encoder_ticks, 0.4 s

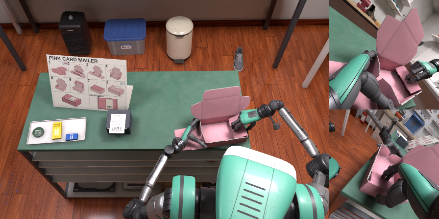R joints 65 35 -58 76 104 -78 -69, 522 -83 892, -3 15 -99, -15 98 15, 47, tips 15 18 124, 24 78 125, 6 82 125, -10 40 64, -21 40 58. L joints 4 37 -18 104 117 -23 -1, 496 98 886, 13 -98 -13, -99 -13 -4, 96, tips 15 33 109, 22 -124 112, 4 -125 112, -12 -121 113, -28 -117 92. Torso joints 251. Base. Camera -267 216 2237, 55 6 -83, 8 -100 -2
2790,2441,1392,2911,3235,1166,1267,47,15,18,124,24,78,125,6,82,125,-10,40,64,-21,40,58,2092,2468,1841,3228,3374,1791,2040,96,15,33,109,22,-124,112,4,-125,112,-12,-121,113,-28,-117,92,251,0,0,2048

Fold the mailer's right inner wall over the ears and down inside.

2858,2401,1306,2929,3095,1132,1365,34,15,25,123,24,71,124,6,76,125,-10,40,63,-21,40,57,2089,2448,1847,3213,3386,1773,2022,96,15,31,111,22,-118,115,4,-125,112,-12,-122,113,-30,-119,91,251,0,0,2048
